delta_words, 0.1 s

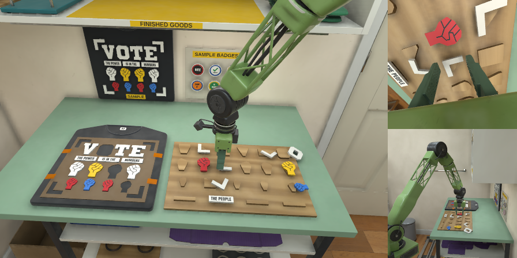R 99 610 626, -1 100 0, 8 0 100, 53. Base. Camera 648, 1 61 80, 100 -2 0

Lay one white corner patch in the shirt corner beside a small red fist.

R right 3 down 2 ccw 2 tipright 1 B500500500
